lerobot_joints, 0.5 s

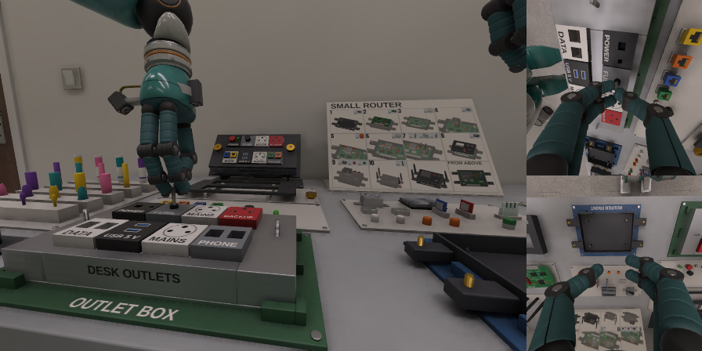R joints 127 85 -65 117 118 -104 -24, 414 -231 216, 0 0 -100, 0 100 0, 30, tips 0 -24 146, 12 23 147, -12 23 147. L joints 139 70 -107 109 -56 74 56, 449 154 80, -20 -11 -97, 98 0 -20, 0, tips 0 8 145, 12 -7 147, -12 -3 146. Torso joints 359. Base. Camera 184 10 134, 98 11 -16, 11 -99 0
{"right_j1.pos": 127.2, "right_j2.pos": 85.2, "right_j3.pos": -64.6, "right_j4.pos": 117.2, "right_j5.pos": 117.7, "right_j6.pos": -104.3, "right_j7.pos": -24.0, "right_grip.pos": 24, "right_thumb_x.pos": 0.0, "right_thumb_y.pos": -24.1, "right_thumb_z.pos": 145.6, "right_index_x.pos": 11.5, "right_index_y.pos": 23.5, "right_index_z.pos": 146.7, "right_middle_x.pos": -11.5, "right_middle_y.pos": 23.5, "right_middle_z.pos": 146.7, "left_j1.pos": 139.2, "left_j2.pos": 70.2, "left_j3.pos": -107.2, "left_j4.pos": 108.5, "left_j5.pos": -56.2, "left_j6.pos": 73.6, "left_j7.pos": 56.4, "left_grip.pos": 0, "left_thumb_x.pos": 0.0, "left_thumb_y.pos": 7.8, "left_thumb_z.pos": 145.1, "left_index_x.pos": 11.5, "left_index_y.pos": -6.8, "left_index_z.pos": 146.8, "left_middle_x.pos": -11.5, "left_middle_y.pos": -2.9, "left_middle_z.pos": 145.8, "t1.pos": 358.7, "forward.pos": 0.0, "left.pos": 0.0, "turn_left.pos": 0.0}

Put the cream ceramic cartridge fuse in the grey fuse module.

{"right_j1.pos": 127.2, "right_j2.pos": 85.2, "right_j3.pos": -64.6, "right_j4.pos": 117.2, "right_j5.pos": 117.6, "right_j6.pos": -104.3, "right_j7.pos": -24.0, "right_grip.pos": 24, "right_thumb_x.pos": 0.0, "right_thumb_y.pos": -24.3, "right_thumb_z.pos": 145.6, "right_index_x.pos": 11.5, "right_index_y.pos": 23.0, "right_index_z.pos": 147.0, "right_middle_x.pos": -11.5, "right_middle_y.pos": 23.0, "right_middle_z.pos": 147.0, "left_j1.pos": 138.0, "left_j2.pos": 69.9, "left_j3.pos": -107.6, "left_j4.pos": 108.9, "left_j5.pos": -57.3, "left_j6.pos": 72.3, "left_j7.pos": 56.7, "left_grip.pos": 0, "left_thumb_x.pos": 0.0, "left_thumb_y.pos": 9.9, "left_thumb_z.pos": 145.2, "left_index_x.pos": 11.5, "left_index_y.pos": -9.2, "left_index_z.pos": 147.1, "left_middle_x.pos": -11.5, "left_middle_y.pos": -5.2, "left_middle_z.pos": 146.3, "t1.pos": 358.7, "forward.pos": -0.1, "left.pos": 0.1, "turn_left.pos": 0.0}
